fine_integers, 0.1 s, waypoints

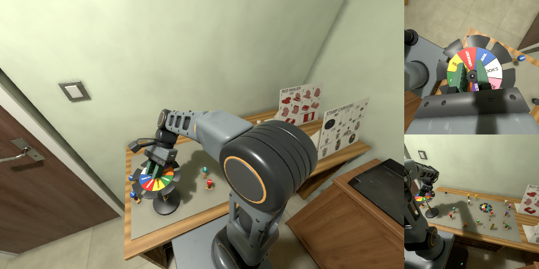R 335 191 253, -37 51 -77, 80 60 1, 21. Base. Camera 18 136 674, 70 -27 -66, -37 -93 0
33501,19074,25316,-11207,-22337,-4126,2133,0,0,0

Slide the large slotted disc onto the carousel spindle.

33498,19083,24909,-11213,-22337,-4126,1733,3,1,1
